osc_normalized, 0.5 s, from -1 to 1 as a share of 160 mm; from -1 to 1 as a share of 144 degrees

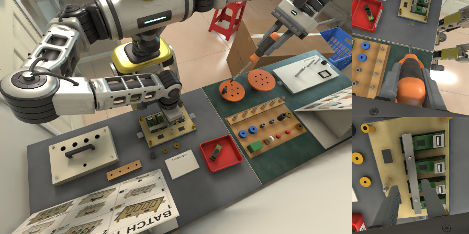R 337 -69 868, 0 0 -100, -100 0 0, 34. L 350 271 1086, -4 -49 -87, -100 8 0, 29. Base. Camera 607 -212 1451, -40 26 -88, 48 88 5

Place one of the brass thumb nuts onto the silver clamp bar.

[0.289, -0.024, 0.042, 0.001, 0.001, 0.341, 0.39, 0.000, 0.000, 0.000, 0.000, 0.000, 0.000, 0.98, 0.000, 0.000, 0.000]
